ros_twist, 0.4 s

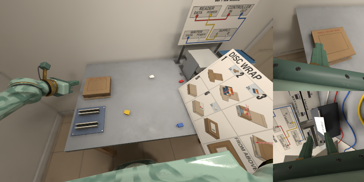R 317 -583 109, 94 -7 -34, -34 0 -94, 30. L 554 251 100, 69 -35 -63, -45 -89 1, 0. Base. Head -9 53. Camera 154 -11 506, 59 -9 -80, -15 -99 0

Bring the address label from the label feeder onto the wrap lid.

right_twist: {linear: {x: 0.036, y: -0.028, z: -0.059}, angular: {x: 0.00, y: 0.00, z: -0.02}}
right_gripper: {position: 0.030}
left_twist: {linear: {x: 0.000, y: 0.000, z: 0.000}, angular: {x: 0.00, y: 0.00, z: 0.00}}
left_gripper: {position: 0.000}
cmd_vel: {linear: {x: 0.000, y: 0.000}, angular: {z: 0.000}}
head: {pan: 0.00, tilt: 0.00}
